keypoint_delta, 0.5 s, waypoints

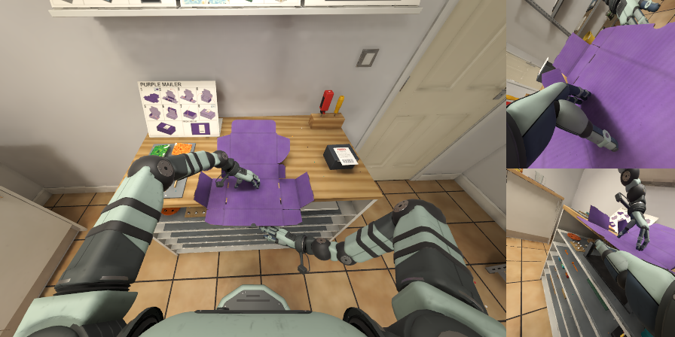R 77 735 209, -51 86 -8, -63 -31 71, 24, tips 47 87 63, 23 121 81, 4 126 89, -15 122 82. L -29 657 441, 3 100 1, -100 3 1, 81, tips 13 11 103, 18 -88 105, 4 -90 105, -11 -90 102. Base. Head 0 50. Camera 1520, 0 77 64, 100 0 0

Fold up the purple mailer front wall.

R499490502508505499501502504t500500500i499500500m500503496r500500500 L500510500497499496497502497t499498501i500498500m497500502r500500500 B500500500 E501500
